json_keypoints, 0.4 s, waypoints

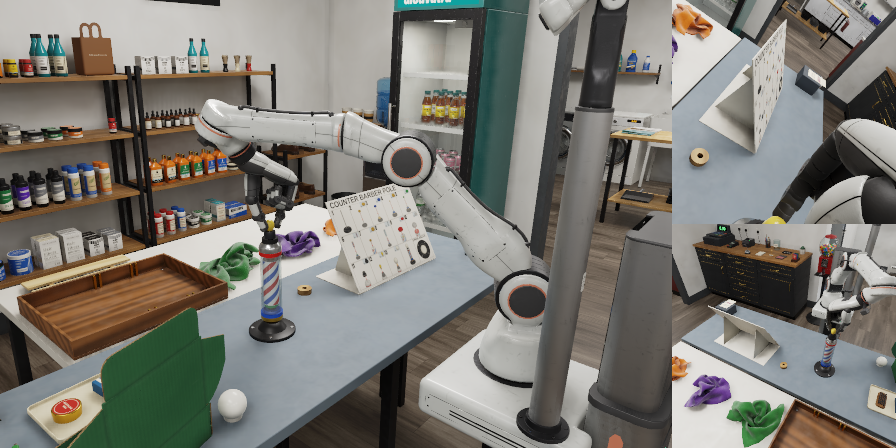R 645 168 305, -1 0 -100, -15 -99 0, 7, tips 19 47 176, 22 86 178, 10 64 89, -14 61 79, -31 59 72. Base. Camera -293 992 714, 63 -71 -32, -75 -66 1
{"arm": {"points": [645.8, 168.4, 424.7, 646.6, 181.4, 304.7, 642.6, 155.0, 304.8], "thumb": [19.3, 47.0, 175.7], "index": [22.2, 86.1, 178.1], "middle": [9.6, 63.8, 89.2], "ring": [-14.3, 61.0, 79.3], "little": [-31.3, 59.2, 72.1]}, "base": [0.0, 0.0, 0.000]}

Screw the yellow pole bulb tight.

{"arm": {"points": [646.8, 167.9, 425.5, 641.7, 183.4, 305.4, 649.9, 150.8, 305.6], "thumb": [19.3, 41.6, 175.8], "index": [21.8, 91.4, 178.3], "middle": [9.5, 63.2, 89.6], "ring": [-14.3, 61.0, 80.3], "little": [-30.6, 58.8, 72.6]}, "base": [0.0, -0.1, 0.000]}
